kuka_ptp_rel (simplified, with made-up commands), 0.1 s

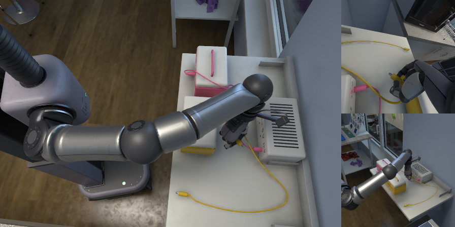R joints 117 21 50 55 116 105 0, 574 -217 89, 31 -7 -95, -87 -43 -25, 2, tips 14 29 89, 15 48 91, 6 38 52, -8 36 47. Torso joints 733. Base. Camera 368 -395 746, 4 42 -91, 99 -17 -4

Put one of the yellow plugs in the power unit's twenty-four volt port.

PTP_REL {A1 -1.26, A2 -2.71, A3 -0.56, A4 -0.74, A5 -2.63, A6 -1.66, A7 -4.04}
GRIP(0.0)
